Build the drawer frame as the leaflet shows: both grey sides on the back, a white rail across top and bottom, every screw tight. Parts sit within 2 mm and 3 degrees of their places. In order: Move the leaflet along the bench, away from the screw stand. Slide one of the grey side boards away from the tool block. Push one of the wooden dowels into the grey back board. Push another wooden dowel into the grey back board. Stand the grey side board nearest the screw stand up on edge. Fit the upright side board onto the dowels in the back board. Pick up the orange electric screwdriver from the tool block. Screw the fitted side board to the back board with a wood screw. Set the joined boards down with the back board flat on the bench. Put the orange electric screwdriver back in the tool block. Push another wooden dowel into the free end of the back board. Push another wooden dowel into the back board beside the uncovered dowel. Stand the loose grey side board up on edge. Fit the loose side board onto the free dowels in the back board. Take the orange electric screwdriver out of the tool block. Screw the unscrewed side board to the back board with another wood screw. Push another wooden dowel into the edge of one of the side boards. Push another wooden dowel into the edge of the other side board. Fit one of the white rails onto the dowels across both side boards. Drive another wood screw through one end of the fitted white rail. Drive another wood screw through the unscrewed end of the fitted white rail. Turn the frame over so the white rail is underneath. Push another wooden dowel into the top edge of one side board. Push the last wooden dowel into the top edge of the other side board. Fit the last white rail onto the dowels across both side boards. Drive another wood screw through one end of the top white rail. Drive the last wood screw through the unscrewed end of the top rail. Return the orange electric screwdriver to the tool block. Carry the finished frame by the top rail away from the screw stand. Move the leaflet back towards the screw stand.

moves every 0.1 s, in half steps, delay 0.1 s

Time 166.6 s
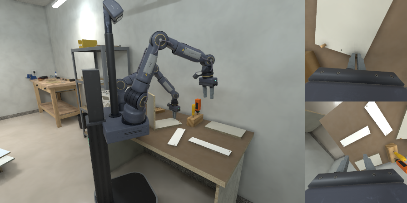C516 R591565487513599502458504591045e510480474 L553645601500600500439500579006e502527599

hold
hold
L500498500
L500494500
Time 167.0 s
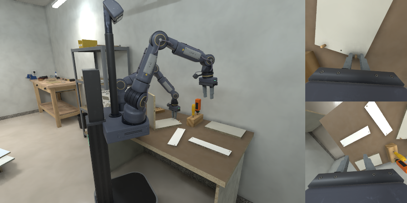C516 R591564487513599502458504591045e510480474 L553645601500600500439500579022e501527599

L498476500
L498452500
L498428500
L498418500e472454506
